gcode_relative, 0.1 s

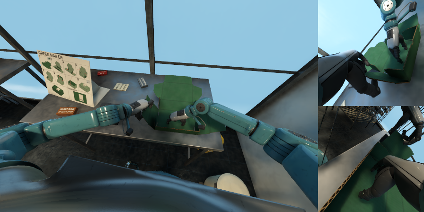R 423 -25 17, 6 1 -100, -6 100 0, 50, tips 15 2 124, 15 89 125, 6 44 74. L 409 137 119, 29 -16 -94, -80 49 -34, 30, tips 15 -16 107, 16 -78 108, 6 -44 74. Base. Head 11 53. Camera 109 14 596, 59 11 -80, 19 -98 0

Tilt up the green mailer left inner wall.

T2 G91 G1 X-0.6 Y-15.1 Z3.2 A0.9 B0.7 C-4.9 S28.8
T2 M100 (thumb) 1.0 -0.3 -0.3
